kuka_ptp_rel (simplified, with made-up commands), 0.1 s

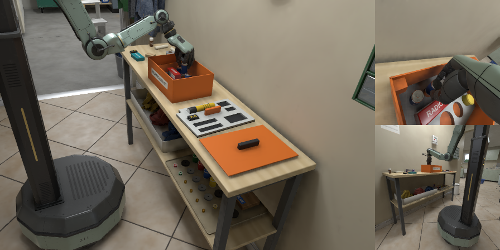R joints -2 15 100 -26 -87 51, 655 -53 895, 8 7 -99, 61 -79 -1, 15, tips 20 33 148, 21 79 150, 8 54 76, -13 52 67. Torso joints 683. Base. Camera -27 -1326 1471, 41 72 -55, 89 -46 6

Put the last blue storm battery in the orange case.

PTP_REL {A1 0.05, A2 -0.07, A3 -0.19, A4 0.02, A5 0.25, A6 0.08}
GRIP(0.3)
